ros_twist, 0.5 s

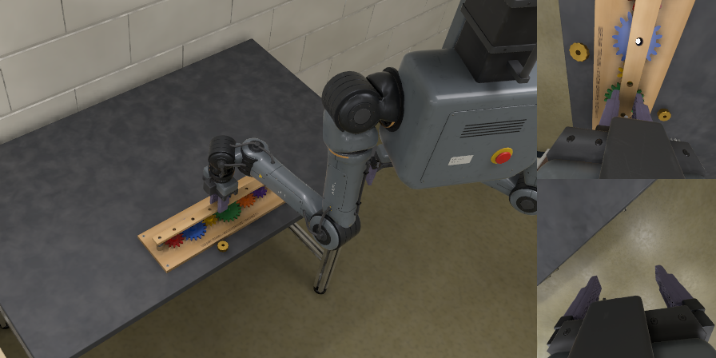R 242 -38 939, 0 0 -100, 0 -100 0, 94. L 243 454 907, 0 0 -100, 90 44 0, 25. Base. Camera -851 736 2342, 61 -23 -76, -23 -97 11

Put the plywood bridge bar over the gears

right_twist: {linear: {x: 0.000, y: 0.000, z: 0.000}, angular: {x: 0.00, y: 0.00, z: 0.00}}
right_gripper: {position: 0.094}
left_twist: {linear: {x: 0.000, y: 0.000, z: -0.041}, angular: {x: 0.00, y: 0.00, z: 0.00}}
left_gripper: {position: 0.000}
cmd_vel: {linear: {x: 0.000, y: 0.000}, angular: {z: 0.000}}
